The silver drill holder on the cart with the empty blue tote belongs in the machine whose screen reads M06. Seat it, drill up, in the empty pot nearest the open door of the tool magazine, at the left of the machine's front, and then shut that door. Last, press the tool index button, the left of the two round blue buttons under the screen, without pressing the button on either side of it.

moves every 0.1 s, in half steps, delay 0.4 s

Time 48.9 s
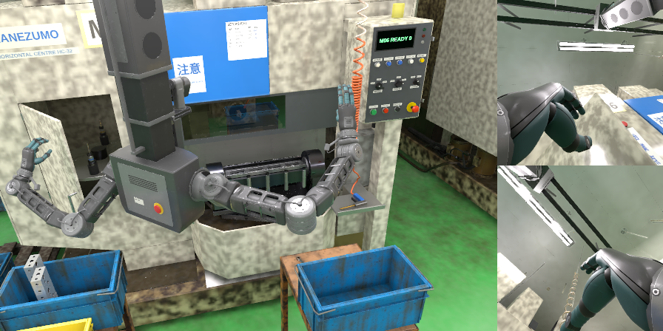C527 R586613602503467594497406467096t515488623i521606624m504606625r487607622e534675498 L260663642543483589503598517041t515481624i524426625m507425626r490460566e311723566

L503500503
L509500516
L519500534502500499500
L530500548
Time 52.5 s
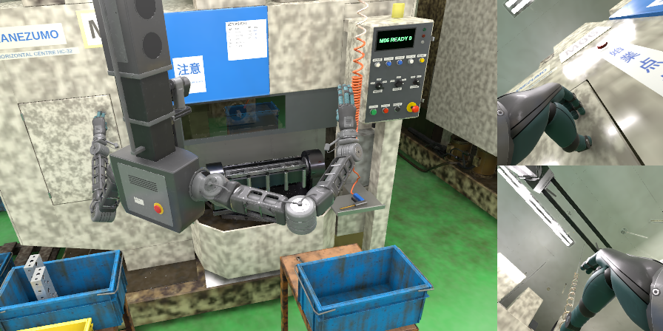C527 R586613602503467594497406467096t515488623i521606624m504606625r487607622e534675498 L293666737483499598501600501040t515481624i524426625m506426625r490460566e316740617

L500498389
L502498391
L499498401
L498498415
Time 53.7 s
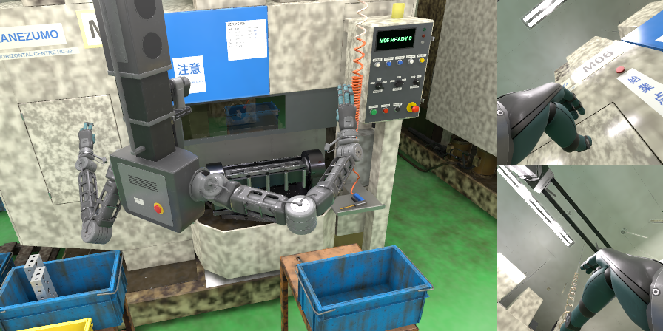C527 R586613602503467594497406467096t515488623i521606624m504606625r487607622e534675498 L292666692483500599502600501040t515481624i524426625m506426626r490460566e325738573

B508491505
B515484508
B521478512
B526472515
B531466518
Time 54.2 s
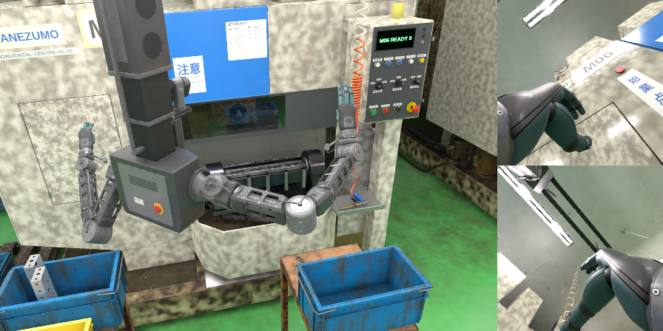C527 R586613602503467594498406467096t515488623i521606624m504606625r487607622e535675499 L292665692483499598501600501040t515481624i524426625m506426626r490460566e326738573

B535461520
B538456523
B541452525
B543448527
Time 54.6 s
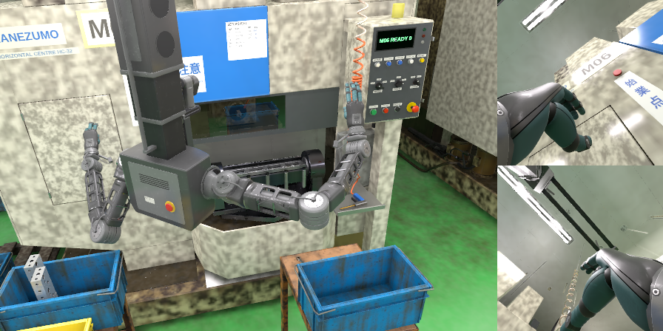C527 R596613610500467594499406467096t515488623i521606624m504606625r487607622e548675505 L300665691479499598501600501040t515481624i524426625m506426626r490460566e337738573

B543444528
B543442528
B542441528
B540441528
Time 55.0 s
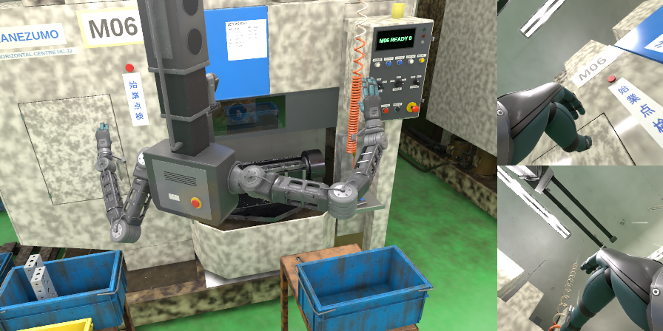C527 R617613626494467594501406467096t515488623i521606624m504606625r487607622e576675518 L315666687473499596501600501040t515481624i524426625m506426626r490460566e360738572

B538442528
B536444526
B532447524
B528450522
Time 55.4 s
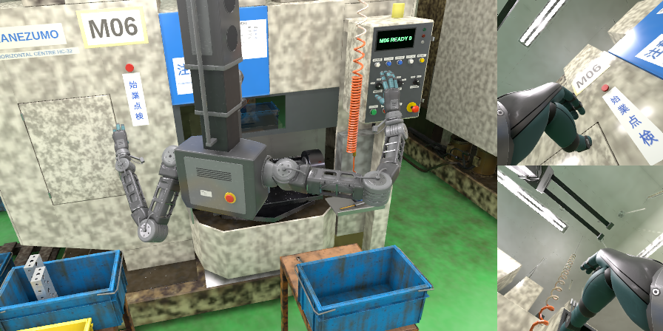C527 R641613646486467593503406467096t515488623i521606624m504606625r487607622e609675535 L336666682465499594501600501040t515481624i524426625m506426626r490460566e390738571

B524455521
B521461518
L498498501 B517468515
B513474511
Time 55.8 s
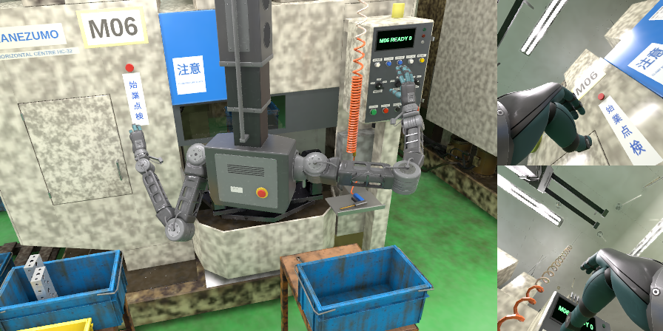C527 R663613665479467592506406467096t515488623i521606624m504606625r487607622e640674552 L357666677458499591501600501040t515481624i524426625m506426626r490460566e419738570

B508482508
B505490504
hold
hold
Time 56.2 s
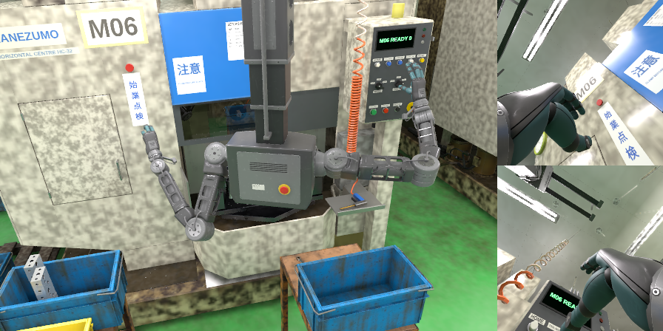C527 R678613678474467591508406468096t515488623i521606624m504606625r487607622e661674563 L371666673453499588501600501040t515481624i524426625m506426626r490460566e438738570

hold
hold
hold
hold
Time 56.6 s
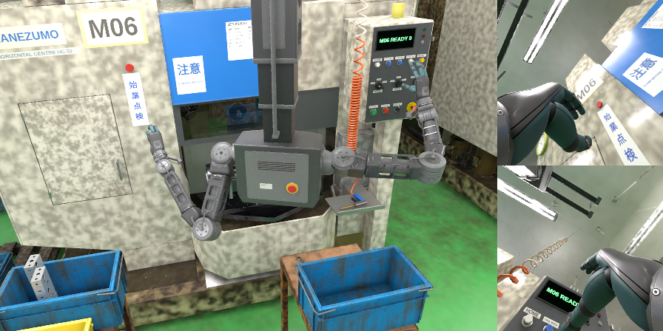C527 R682613681472467590508406468096t515488623i521606624m504606625r487607622e667675566 L375665672452499588501600501040t515481624i524426625m506426626r490460566e444738570

hold
Rt504502501i500502499
Rt531521502i501510496m500507499r500502499
Rt555551491i503526485m500518496r499512496
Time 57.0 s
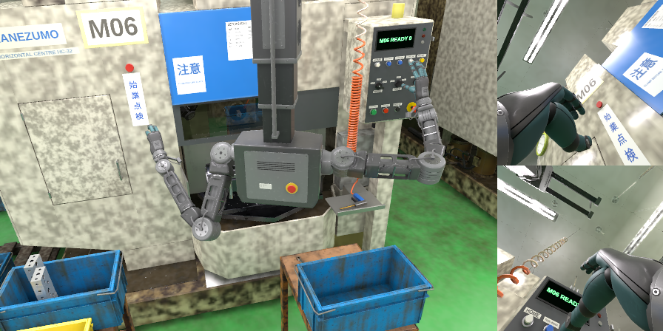C527 R682613681472467590508406468096t515488623i521606624m504606625r487607622e666675566 L375665672452499588501600501040t515481624i524426625m506426626r490460566e444738570

Rt555579471i505533477m500532489r497520491
Rt522590454i505528477m500537480r496532480
Rt491569460m501524485r496525482
Rt479538477m501511491
Rt485513493i500502498m500504496r499501499
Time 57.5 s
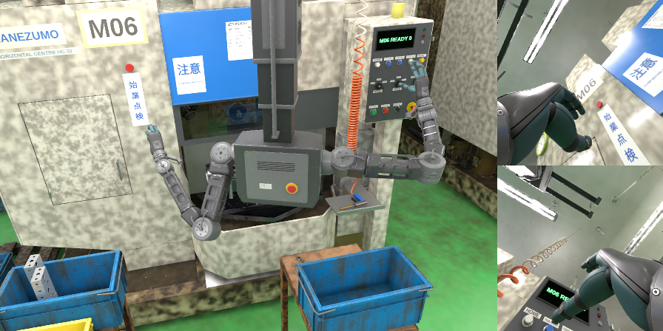C527 R682613681472467590508406468093t545506625i522615620m504614624r487610621e666675566 L375665672452499588501600501040t515481624i524426625m506426626r490460566e444738570

Rt493498503i494483514m499486510r500490508
Rt493482511i491449527m499438519r502455520
Rt485468512i491421523m501402492r505414501
Rt473458504i496430510m502414457r507413464
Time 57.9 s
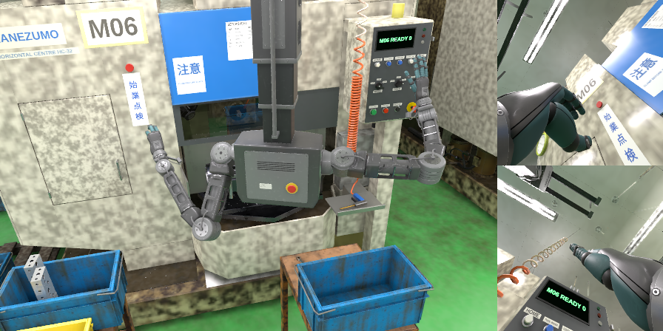C527 R682613681472467590508406468032t565597578i526640602m505648607r483642601e666675566 L375665672452499588501600501040t515481624i524426625m506426626r490460566e444738570

Rt470460493i500459499r506445447
Rt478473493i501483496m500488474
Rt489486497i500493498m501500494
Rt496496498i500495498m501500496r500500496
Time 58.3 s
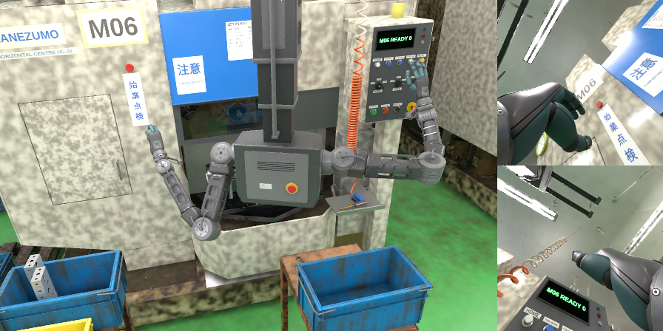C527 R682613681472467590508406468000t552585587i517595627m506589624r484595620e666675566 L375665672452499588501600501040t515481624i524426625m506426626r490460566e444738570

R499498509t498498499
R496494527i500499500m500499498
R494490550t499499499
R492488568
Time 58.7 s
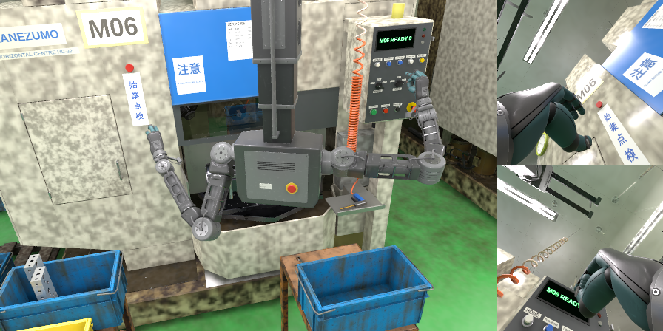C527 R682613681472467590508406468000t523546582i517550625m506544578r490540568e666675566 L375665672452499588501600501040t515481624i524426625m506426626r490460566e444738570

R492488578
R490488584
R488490584500502500500
R489492580
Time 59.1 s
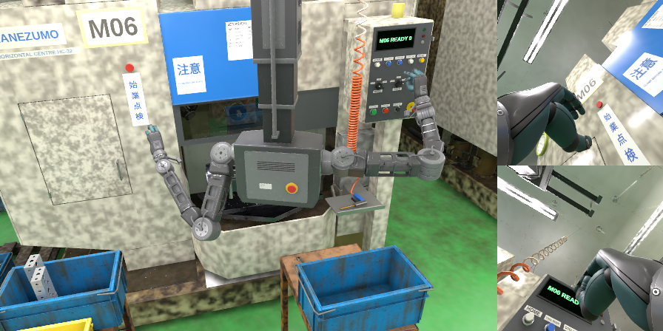C527 R681612686472467590508406468000t521544581i517549625m506544574r490541567e667671571 L375665672452499588501600501040t515481624i524426625m506426626r490460566e444738570

R489496569e490464566
R491498558e489474554
R491496542e490482540
R495500530
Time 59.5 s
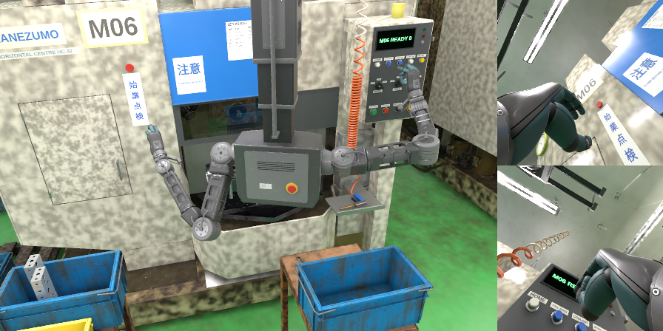C527 R679609703472467590508406468000t521544580i517548625m506544575r490541567e668662586 L375665672452499588501600501040t515481624i524426625m506426626r490460566e444738570

R496500517
hold
hold
R500500500
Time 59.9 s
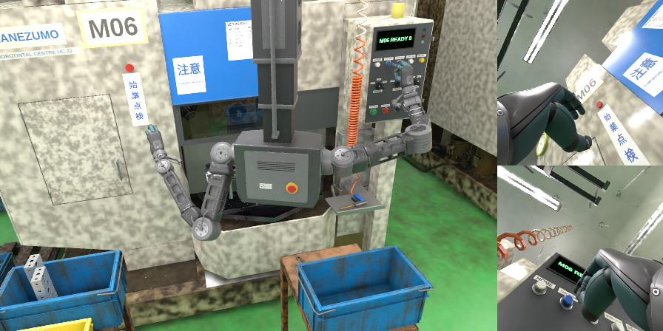C527 R677608716472467590507406468000t521544580i517548625m506544575r490541567e665656598 L375665672452499588501600501040t515481624i524426625m506426626r490460566e444738570

hold
R501500502
R498500507
R498500512
R496500512
R498500512
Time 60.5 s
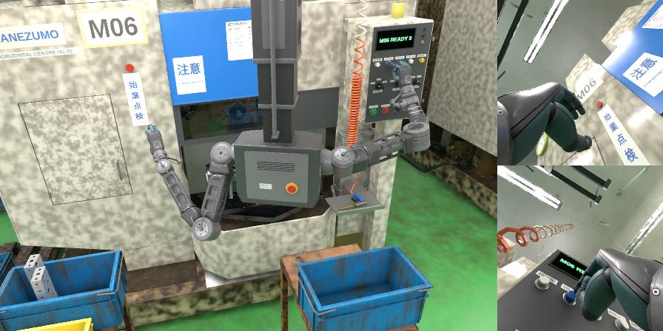C527 R676608718473467590508406468000t521544580i517548625m506544575r490541567e665656600 L375665672452499588501600501040t515481624i524426625m506426626r490460566e444738570

R498500512
R498500516
R497500519
R497500520
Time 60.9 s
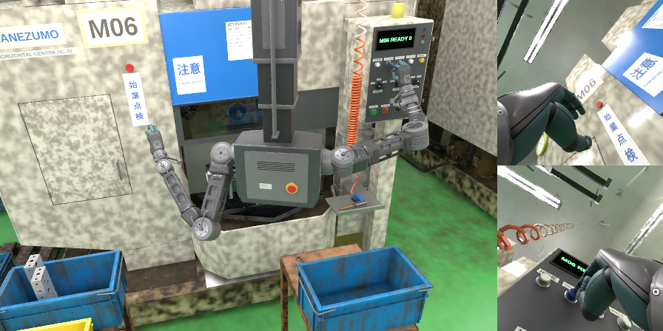C527 R676608720473467590507406468000t521544580i517548625m506544575r490541567e664655602 L375665672452499588501600501040t515481624i524426625m506426626r490460566e444738570

R500500500
Ri500502501
hold
R498500505500500500500
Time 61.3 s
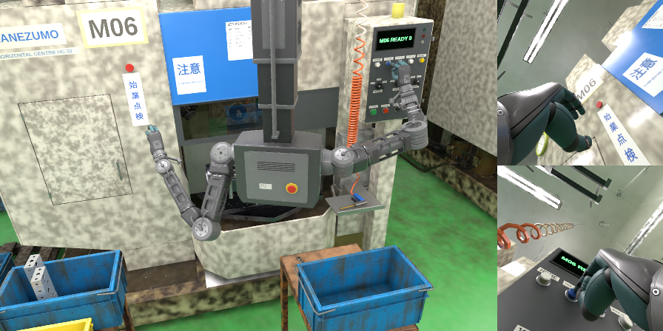C527 R676608721473466590507406467000t521544580i517547624m506544575r490541567e664655603 L375666672452499588501600501040t515481624i524426625m506426626r490460566e444738570

Ri499502501
R496500506
R499500492
R504500466498500501500
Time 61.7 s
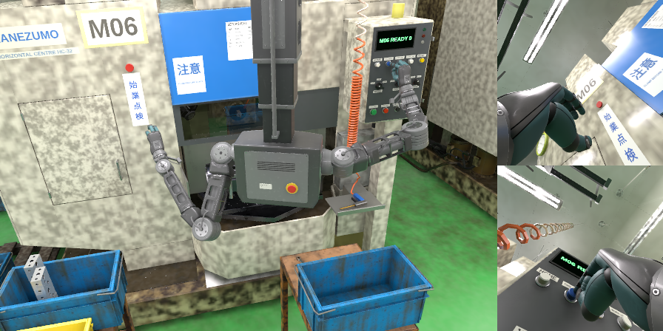C527 R676608720473467590508406468000t521544580i518547624m506544575r490541567e664655602 L375665672452499588501600501040t515481624i524426625m506426626r490460566e444738570

R513500435
R518500409i500499500
R519500406
R514500421
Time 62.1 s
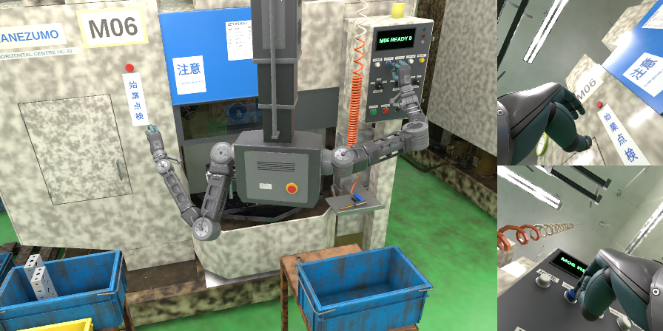C527 R676608719473467590508406468000t521544580i517549625m506544575r490541567e664656601 L375665672452499588501600501040t515481624i524426625m506426626r490460566e444738570

R509500447
R505500474
R502500495
hold
